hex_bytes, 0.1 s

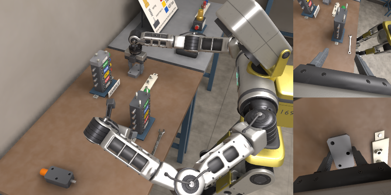R -55 989 1246, 0 100 0, 89 0 -45, 56. L -79 776 636, 27 75 61, 92 0 -40, 79. Base. Camera 1856, 0 69 72, 100 0 0

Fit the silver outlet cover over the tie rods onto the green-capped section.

7F180C7717F68037D59E7800800800800800800485800800800
